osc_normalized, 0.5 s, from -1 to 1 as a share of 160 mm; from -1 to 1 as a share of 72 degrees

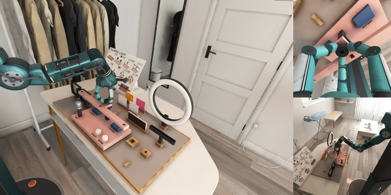R 408 387 165, -1 -1 -100, -15 -99 1, 23, tips 0 -20 151, 17 10 151, -17 10 152. Base. Camera 739 -210 595, -18 84 -51, 96 27 11

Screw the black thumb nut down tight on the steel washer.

[0.000, -0.002, 0.001, -0.002, -0.001, 0.412, 0.61, 0.000, -0.059, 0.021, 0.065, 0.039, 0.029, -0.071, 0.046, 0.033, 0.000, 0.000, 0.000]
